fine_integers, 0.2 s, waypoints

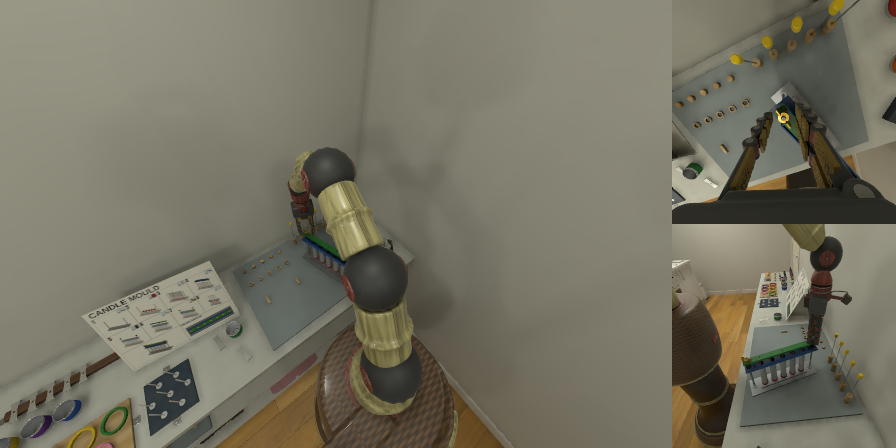R 668 -149 222, 0 0 -100, -37 -93 0, 37. Base. Camera 43 143 1057, 52 -39 -76, -60 -80 0
66774,-14946,22178,30846,-5833,-67,3729,0,0,0

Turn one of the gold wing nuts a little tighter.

66690,-14947,22097,30849,-5838,-61,927,-10,-6,-1
